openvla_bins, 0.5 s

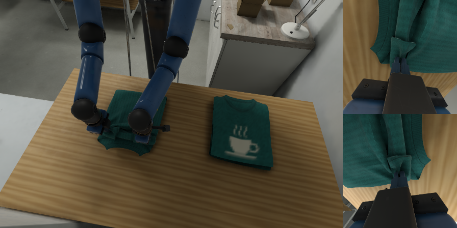R -297 67 811, -1 37 93, -19 91 -36, 4. L -107 103 798, -1 37 93, 19 -91 37, 6. Base. Camera 787, 3 -51 -86

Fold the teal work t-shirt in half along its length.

127 131 132 132 129 128 1 128 131 132 133 129 128 18 128 128 128
